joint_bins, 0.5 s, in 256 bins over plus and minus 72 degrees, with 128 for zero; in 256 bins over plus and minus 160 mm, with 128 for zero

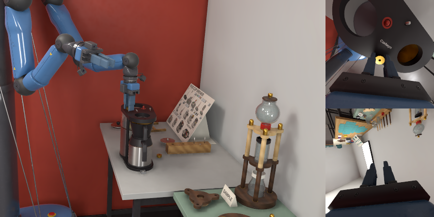R joints 30 -1 138 0 -59 0, 509 -464 545, 85 -49 -21, 50 87 0, 23. L joints -32 33 69 0 -103 -105, 543 -79 276, 0 0 -100, 67 -74 0, 26. Torso joints 845. Base. Camera 757 -1817 781, -3 96 -28, 100 5 7

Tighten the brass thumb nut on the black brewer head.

128 128 128 128 128 128 63 128 128 128 128 128 35 54 128 128 128 128
